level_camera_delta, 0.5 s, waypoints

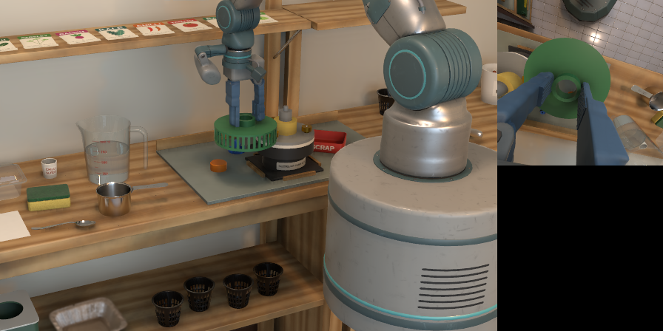R -17 686 1805, 0 100 0, -90 0 -44, 45. Base. Camera 867, 1 41 91, 100 -2 0

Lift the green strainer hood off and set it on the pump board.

R458582485500500500490 B499500500
